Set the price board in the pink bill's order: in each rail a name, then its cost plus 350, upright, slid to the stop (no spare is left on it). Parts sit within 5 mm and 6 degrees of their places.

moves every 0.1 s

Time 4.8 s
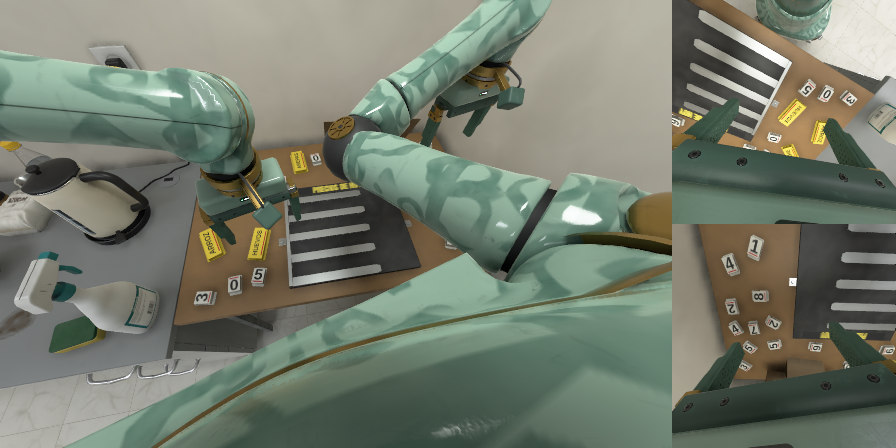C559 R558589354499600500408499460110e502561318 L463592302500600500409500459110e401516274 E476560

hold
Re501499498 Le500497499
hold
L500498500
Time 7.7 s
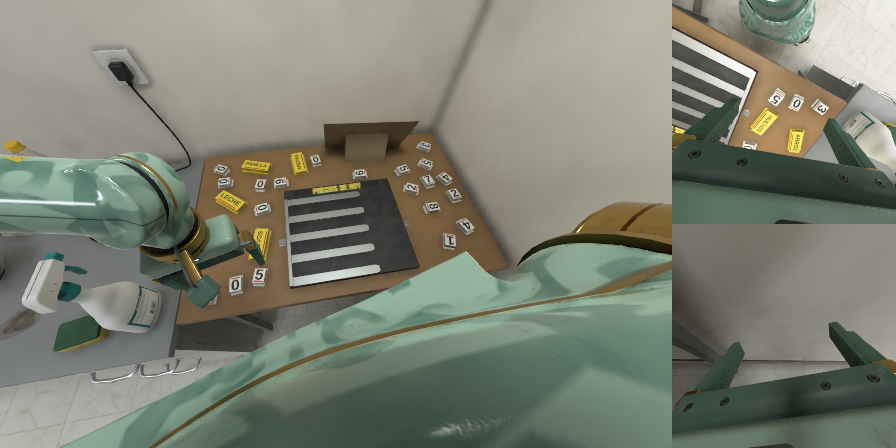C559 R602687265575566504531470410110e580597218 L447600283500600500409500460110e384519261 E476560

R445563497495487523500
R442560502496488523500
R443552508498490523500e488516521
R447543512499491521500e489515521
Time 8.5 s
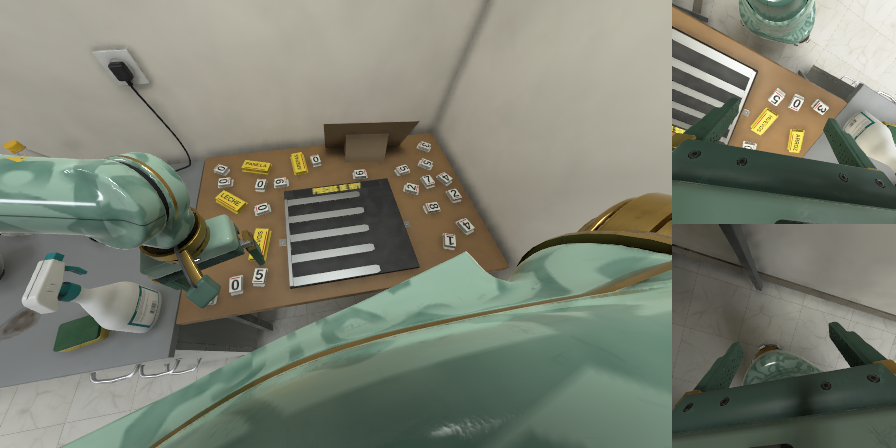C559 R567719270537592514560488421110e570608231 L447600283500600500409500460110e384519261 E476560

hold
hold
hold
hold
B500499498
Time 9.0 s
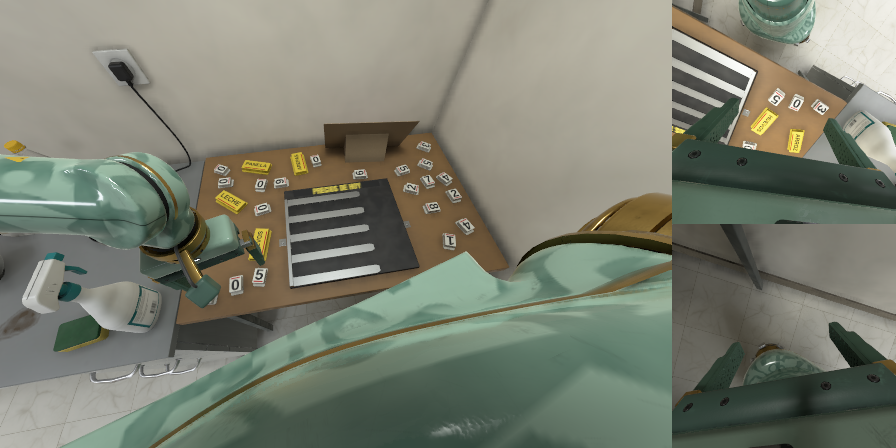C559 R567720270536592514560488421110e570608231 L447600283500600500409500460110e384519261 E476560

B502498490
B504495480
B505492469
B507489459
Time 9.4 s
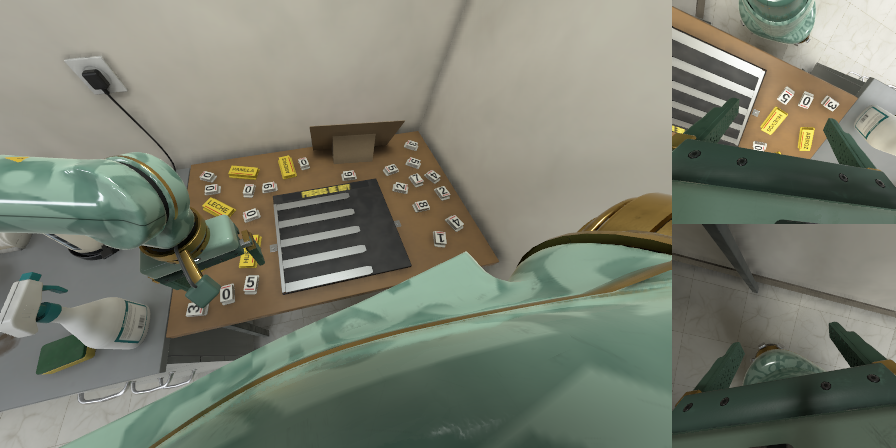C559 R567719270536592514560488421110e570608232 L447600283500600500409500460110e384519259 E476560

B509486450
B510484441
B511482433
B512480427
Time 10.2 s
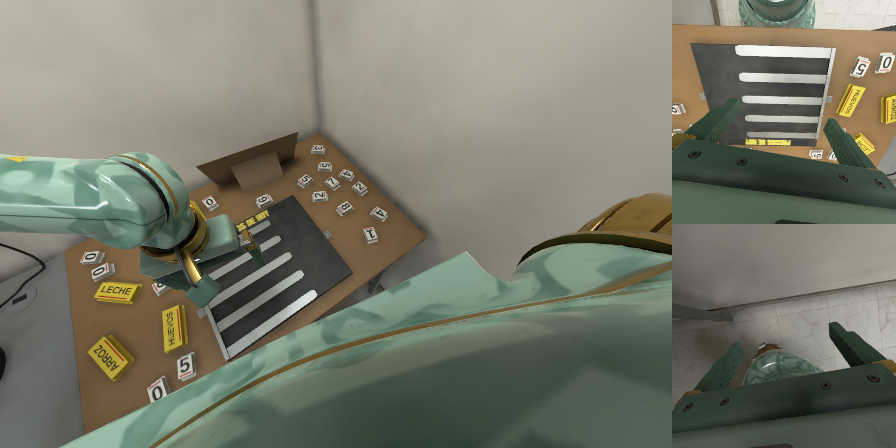C559 R567720270536592514560488421110e570608232 L447600283500600500409500460110e383519256 E476560

B513478419
B513479422
B512480426
B511481432
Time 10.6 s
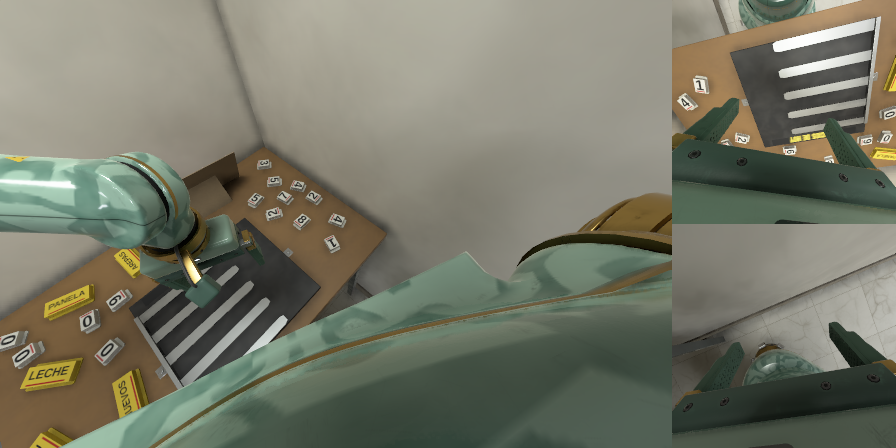C559 R567720270536592513560488421110e570608232 L447600283500600500409500460110e383518257 E476560

B510483439
B509486448
B508489457
B506491466
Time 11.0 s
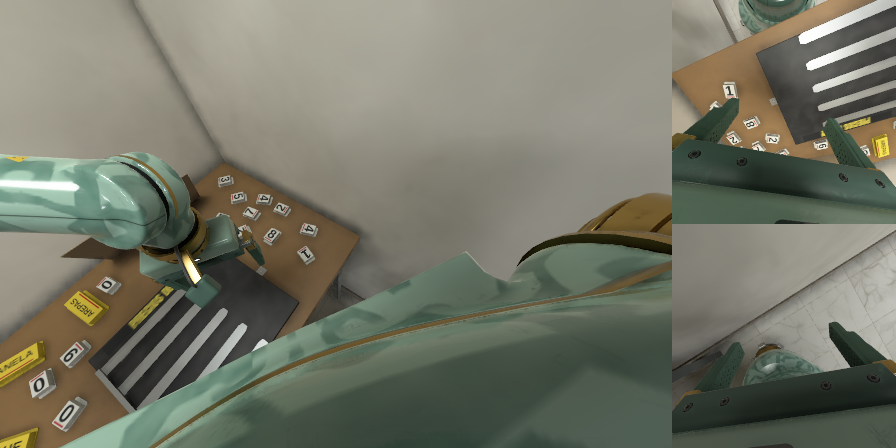C559 R567720270536592514560488421110e570608231 L447600283500600500409500460110e383519259 E476560

B504494477
B502497488
hold
hold
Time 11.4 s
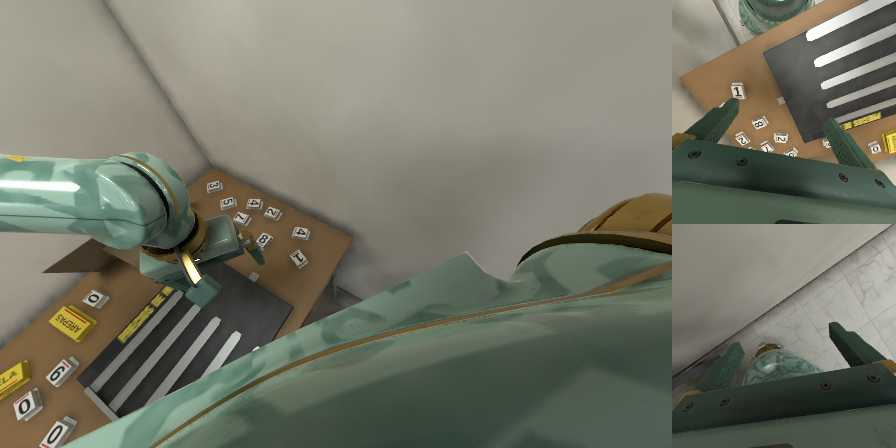C559 R567720270536592514560488421110e570608231 L447600283500600500409500460110e384518261 E476560

hold
hold
E503500
E519501
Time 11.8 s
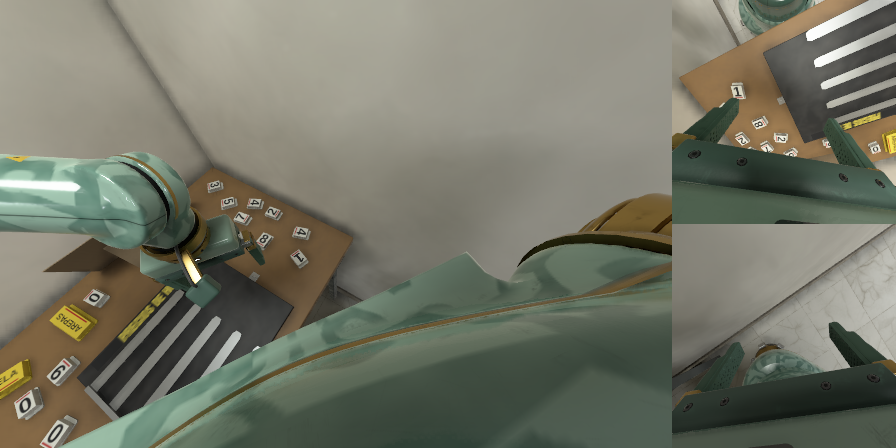C559 R567720270536592513560488421110e570608231 L447600284500600500408500460110e384519262 E476560

E548503
E583505
E614507
E634508
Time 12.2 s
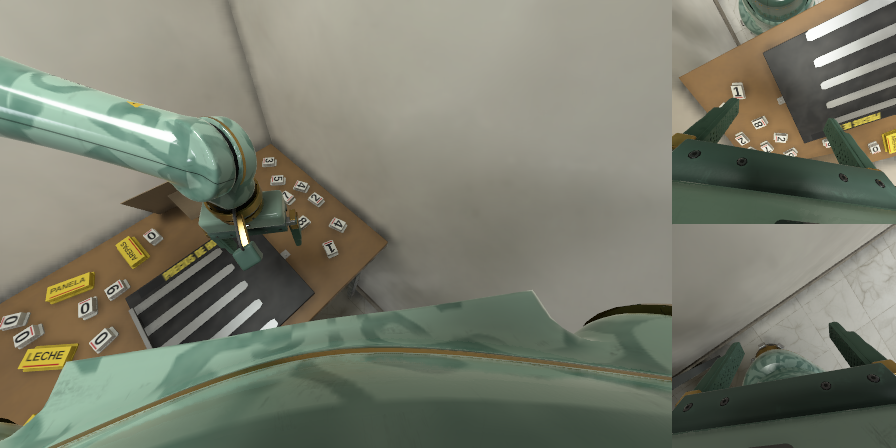C561 R575719244539592500529488405110e564608206 L467600298500600500400500494110e400518299 E496561

E640509
E631508
E608506
E573504
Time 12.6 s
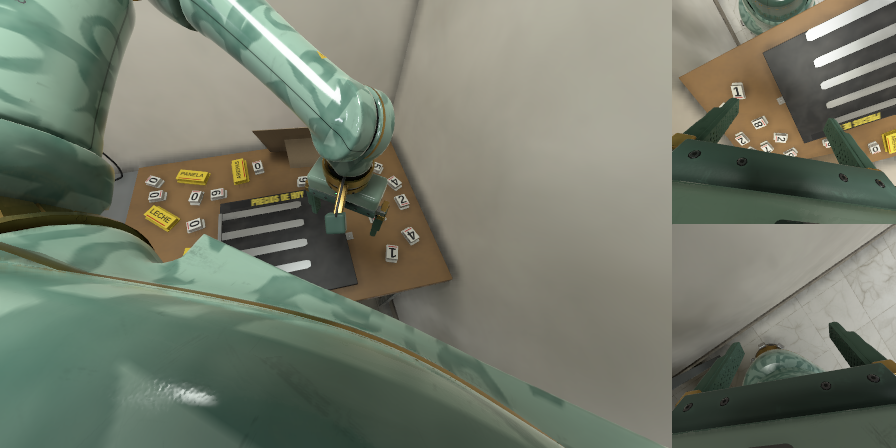C562 R568719202533592480477488403110e540607175 L503599304500600500411500546110e446518339 E527563

hold
hold
hold
hold
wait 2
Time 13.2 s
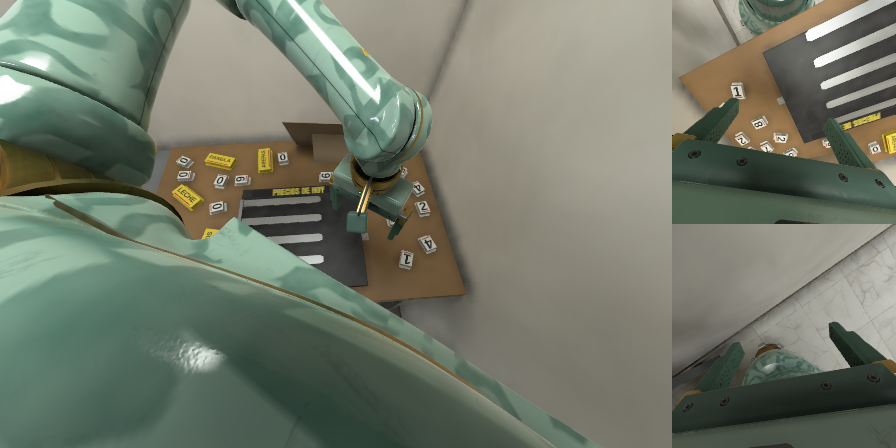C563 R565719196531592477468488406110e534607172 L509599303500600500415500553110e455518343 E532563

L498501501500500500460
L486510509500498500460
L471519519500496500460
L457522529500495501486
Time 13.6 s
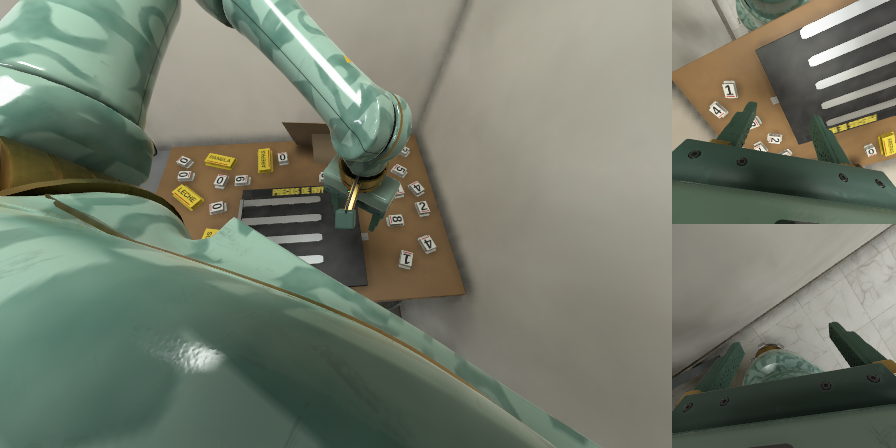C563 R564719196531592477468488406110e534607172 L503603307500600500414500551068e448521345 E532563

L448521534500493501500
L442523533500492501500
L439527530500492500500e418532480
L436532524500493500500e419537469
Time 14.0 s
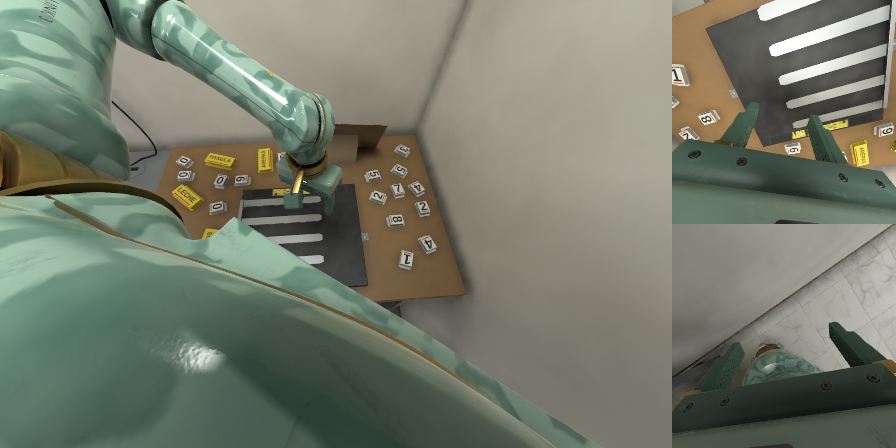C563 R565719196531592477468488406110e534607172 L483612319500600499410500543063e417531341 E532563

L434534517500492501500e423534459
L433534508500492501500e433524452
L432534500501492501500e441514446
L431532493501492500500
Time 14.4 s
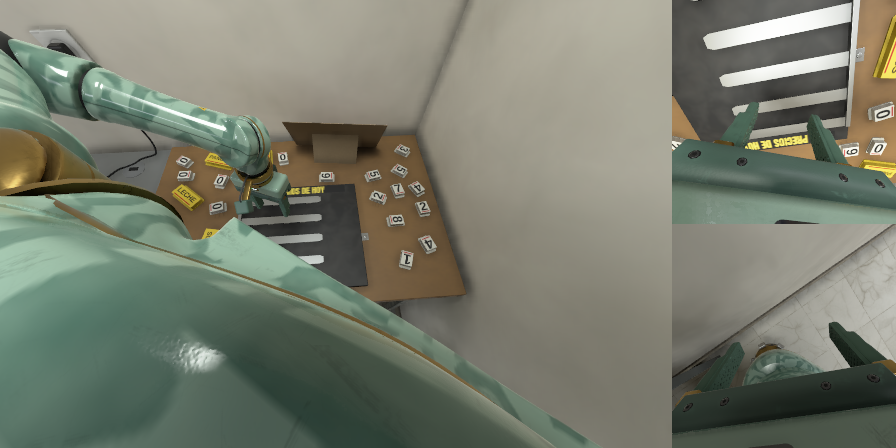C563 R565719196531592477468488406110e534607172 L452628325500600498405501531063e388542321 E532563

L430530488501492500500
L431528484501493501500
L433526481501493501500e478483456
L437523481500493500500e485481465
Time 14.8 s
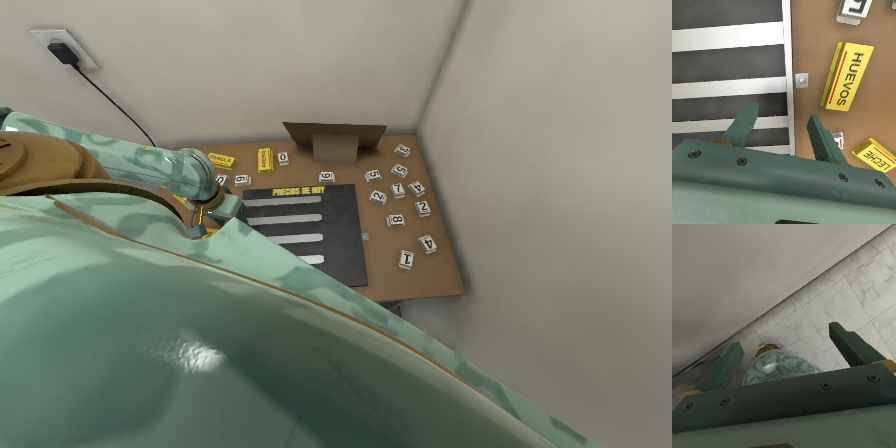C563 R565719196531592477468488406110e534607172 L423641318500600500402500520063e373538299 E532563

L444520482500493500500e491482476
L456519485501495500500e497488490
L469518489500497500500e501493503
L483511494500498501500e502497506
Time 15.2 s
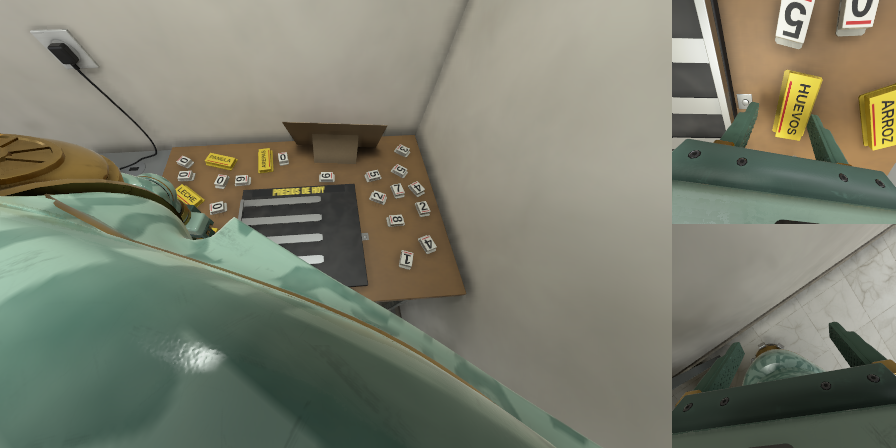C563 R565719196531592477468488406110e534607172 L404649312501600500401501513063e371533294 E532563

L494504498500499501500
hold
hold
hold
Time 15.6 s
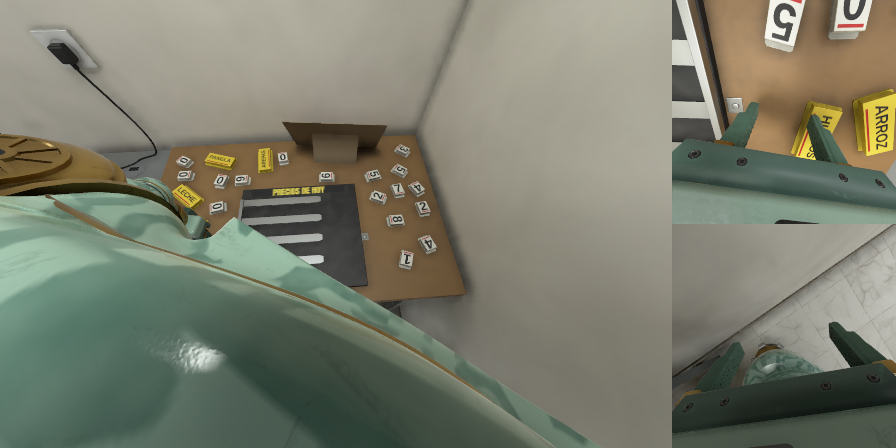C563 R565719196531592477468488406110e534607172 L402650312500600500401500512063e371532295 E532563

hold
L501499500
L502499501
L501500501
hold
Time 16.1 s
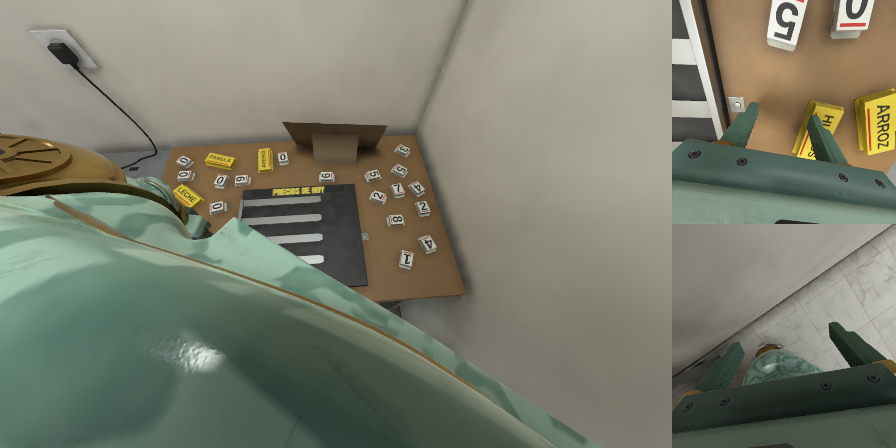C563 R565719196531592477468488406110e534607172 L403650312500600500401500512063e371533295 E532563

hold
hold
L488495510
L475492519499500500500
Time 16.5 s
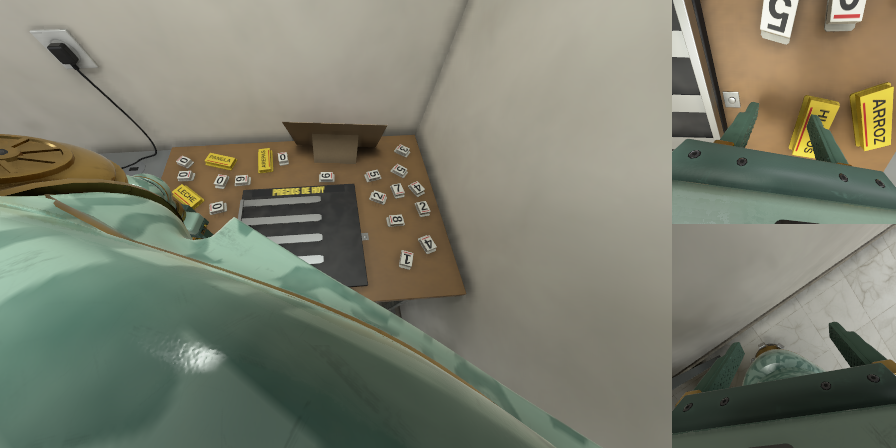C563 R565719196531592477468488406110e534607172 L399649315500600500401500512063e371532295 E532563

L468498522
L470506520501500500500
L481506513
L493502505
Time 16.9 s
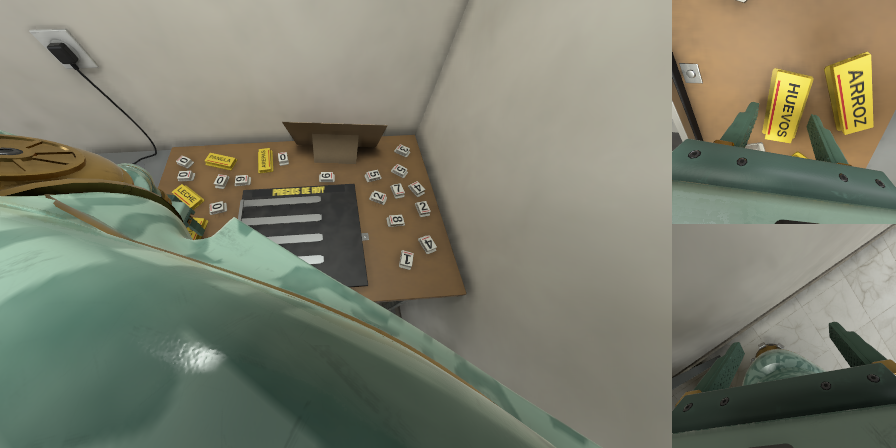C563 R565719196531592477468488406110e534607172 L389650321500600500401500512063e372530296 E532563

hold
hold
hold
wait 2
L500500499
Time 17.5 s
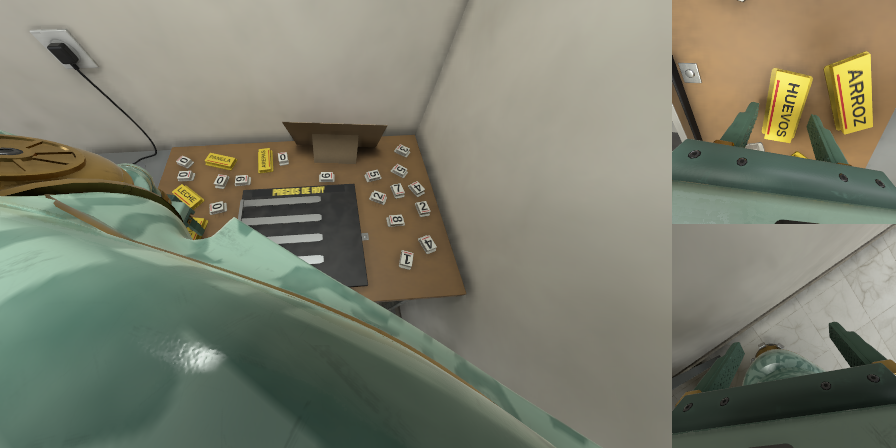C563 R565719196531592477468488406110e534607172 L389650321500600500401500512063e372530296 E532563

hold
hold
hold
L500505500500499500500
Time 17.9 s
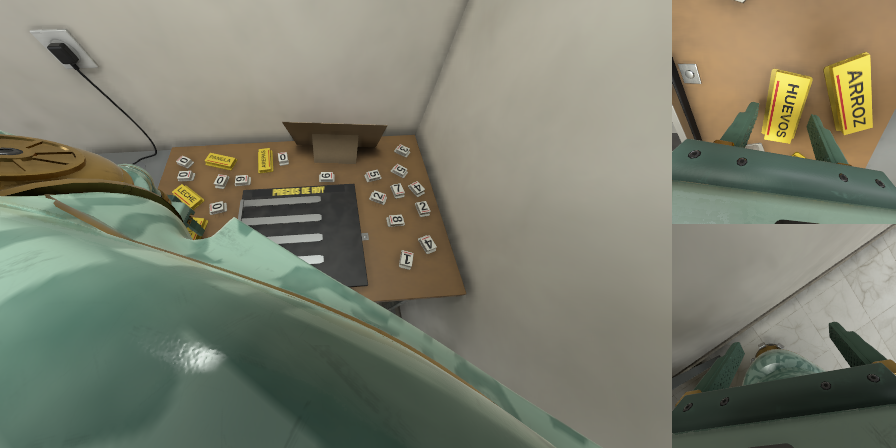C563 R565719196531592477468488406110e534607172 L389650321500600500401500512063e372530296 E532563

L500509500
L500508500
L499505499500499500460
L500502500500500500460
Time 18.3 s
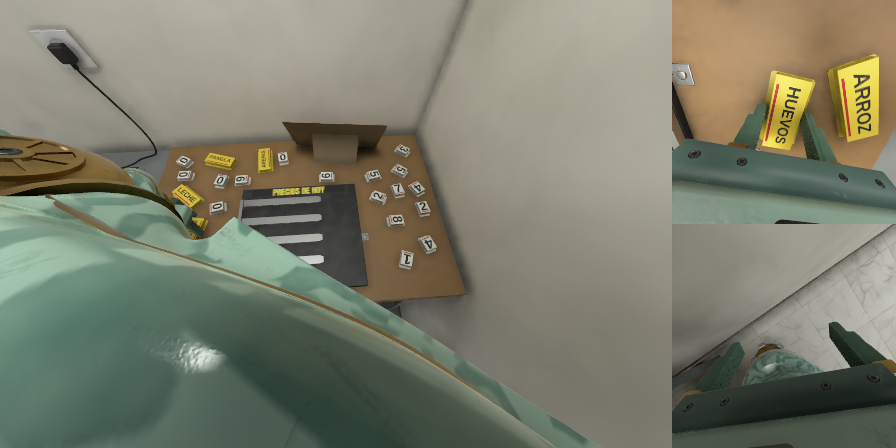C563 R565719196531592477468488406110e534607172 L389654321500600500401500511039e373532299 E532563

L500500500500500500460
L500500500500500500490
L500498500500500500490
L500487500500500500490e496492489
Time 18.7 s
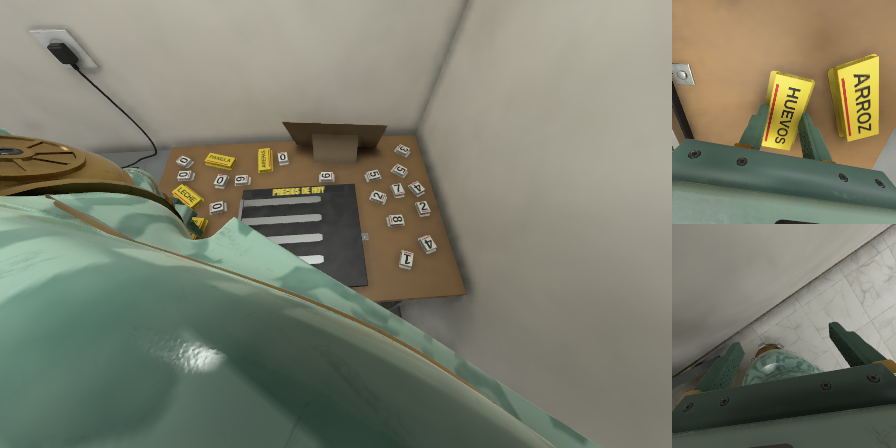C563 R565719196531592477468488406110e534607172 L389653321500600500401500511039e373532299 E532563

L502476500500501500500e494486481
L515474502500505500500e496489485
L531480506500511500500
L547489510500517500500
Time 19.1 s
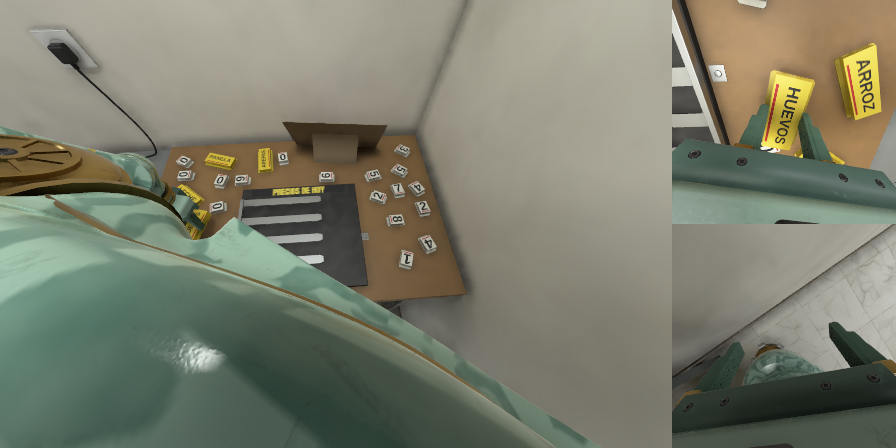C563 R565718196531592477468488406110e534607172 L398643323500600501402499522039e371528293 E532563

L557496511499521499500
L564499513500523499500
L567500513500524500500
L568500513500524500500
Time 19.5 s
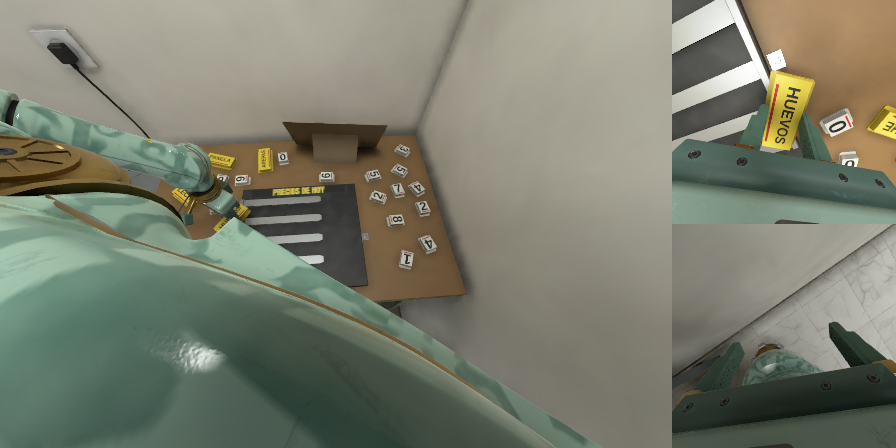C563 R565718196531592477468488406110e534607172 L424643328500600500415500553039e376537306 E532563

L568499513500524499500
L568499513500524499500
L568500513501525500500e542528542
L568500513501525500500
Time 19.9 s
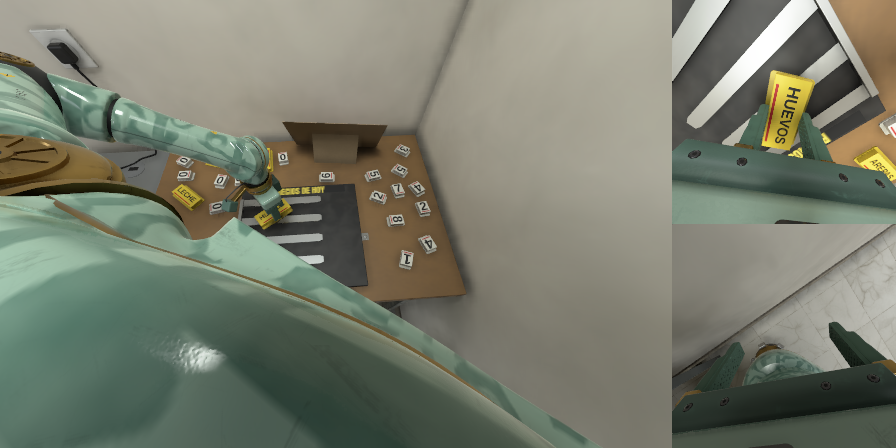C563 R565718196531592477468488406110e534607172 L449643333500600500436500577039e390550323 E532563

L568499514501525500500
L568499513500524500500
L567499512500524499500
L562499511500523499500
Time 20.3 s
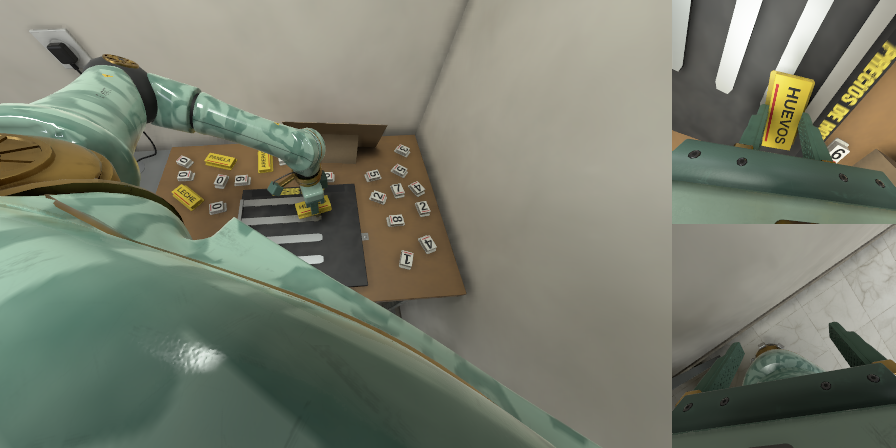C563 R565718196531592477468488406110e534607171 L481643339500600500472500596039e413558337 E532563

L555500510501520499500
L543507508501515500500
L531512506501511500500
L516510503500506499500
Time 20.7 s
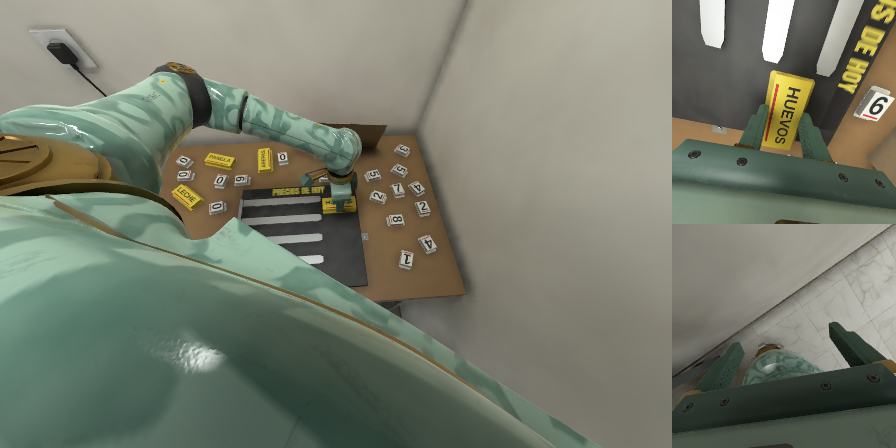C563 R565718196531592477468488406110e534607171 L498646343499600500493500600039e432563341 E532563

hold
hold
hold
hold
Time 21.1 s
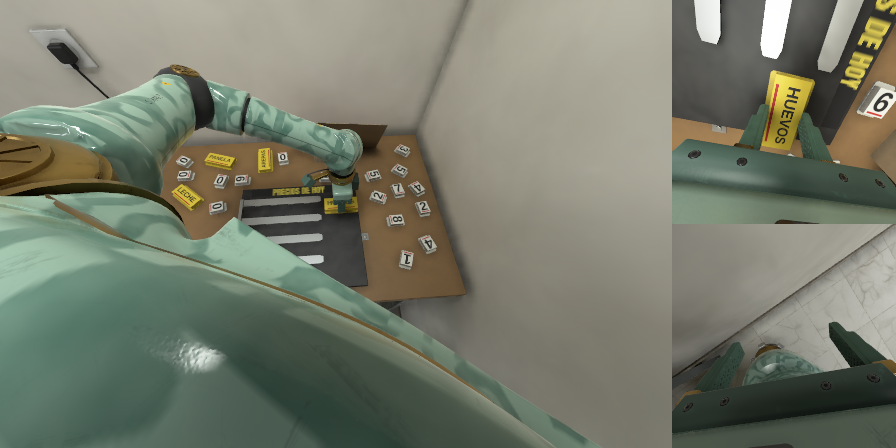C563 R565718196531592477468488406110e534607172 L498647343501600500493500600039e433563341 E532563

hold
L498505501
L497510502
L497510501
